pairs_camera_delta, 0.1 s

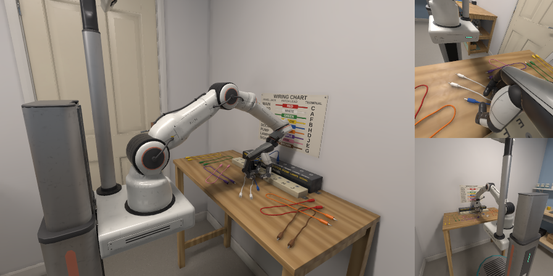R 251 208 992, 2 99 -15, -96 7 27, 8, tips 24 46 155, 25 89 157, 9 61 105, -14 57 94, -30 56 85. Base. Camera 472, 1 -97 -24

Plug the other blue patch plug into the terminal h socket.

position x=-4 y=+5 z=+4 rotation rx=-5.7 ry=-5.8 rz=+2.3 grip=+1 thumb thumb_x=+0 thumb_y=+0 thumb_z=+0 index index_x=+0 index_y=+0 index_z=+0 middle middle_x=+0 middle_y=+0 middle_z=+1 ring ring_x=-1 ring_y=+0 ring_z=+0 little little_x=+0 little_y=+0 little_z=+0 | base forward=+0 left=+0 turn_left=+0.0
